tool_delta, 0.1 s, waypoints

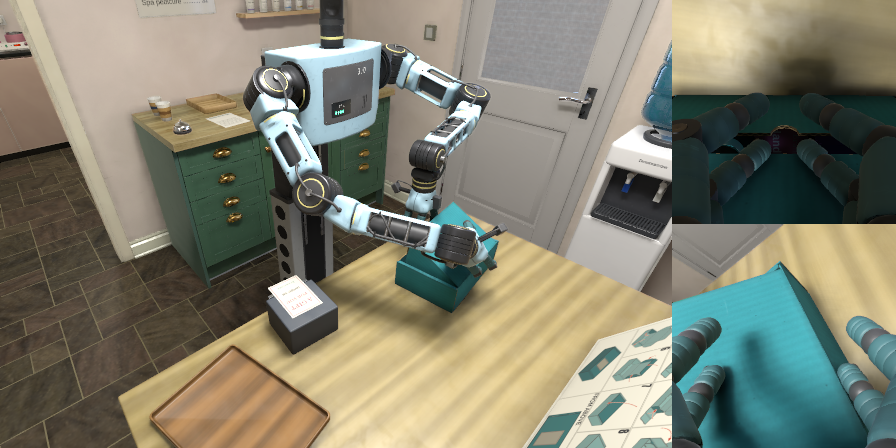R 336 554 723, 50 56 66, 39 54 -75, 80, tips 18 -48 131, 19 48 131, -19 47 131, -19 -51 130. L 218 571 821, 2 100 -2, 66 0 75, 18, tips 19 18 131, 19 -17 131, -19 -17 131, -19 17 132. Base. Camera 663, -1 55 83, 100 1 0

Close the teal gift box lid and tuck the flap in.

R486495507487509475500t500500500i500500500m500495500r500507501 L516500498500496500501t500501500i500500500m500500500r500499499 B500501500
